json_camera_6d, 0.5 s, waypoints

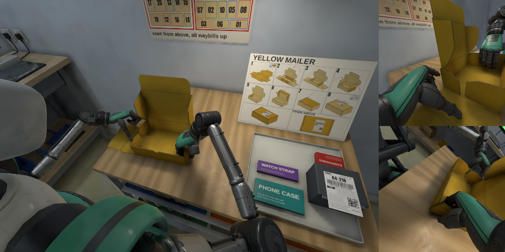R 3 120 693, 24 70 68, -92 -6 39, 12, tips 15 43 124, 21 69 125, 4 71 125, -13 72 121, -27 67 110. L -233 11 813, 69 64 35, -66 75 -8, 74, tips 30 15 122, 15 -106 124, 6 -44 74, -10 -40 66, -21 -39 59. Base. Camera 1392, -9 -67 -73
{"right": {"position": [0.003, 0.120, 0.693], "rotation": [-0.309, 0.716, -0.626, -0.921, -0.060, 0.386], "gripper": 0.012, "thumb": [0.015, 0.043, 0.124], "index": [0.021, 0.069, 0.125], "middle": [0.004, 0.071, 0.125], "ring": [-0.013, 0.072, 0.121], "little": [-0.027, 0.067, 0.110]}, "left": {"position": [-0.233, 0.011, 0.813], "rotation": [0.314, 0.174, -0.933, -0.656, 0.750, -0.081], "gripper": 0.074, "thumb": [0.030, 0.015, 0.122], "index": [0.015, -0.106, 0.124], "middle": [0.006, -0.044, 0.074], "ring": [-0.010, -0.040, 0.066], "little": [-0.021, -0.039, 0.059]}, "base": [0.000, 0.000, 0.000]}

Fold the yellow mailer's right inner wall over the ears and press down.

{"right": {"position": [0.004, 0.119, 0.696], "rotation": [-0.311, 0.714, -0.627, -0.920, -0.061, 0.387], "gripper": 0.000, "thumb": [0.021, 0.080, 0.101], "index": [0.020, 0.044, 0.117], "middle": [0.005, 0.058, 0.121], "ring": [-0.013, 0.064, 0.120], "little": [-0.027, 0.064, 0.109]}, "left": {"position": [-0.231, 0.020, 0.825], "rotation": [0.297, 0.214, -0.931, -0.652, 0.757, -0.033], "gripper": 0.074, "thumb": [0.005, 0.014, 0.120], "index": [0.015, -0.105, 0.124], "middle": [0.006, -0.043, 0.074], "ring": [-0.010, -0.040, 0.067], "little": [-0.021, -0.039, 0.059]}, "base": [0.000, 0.000, 0.000]}
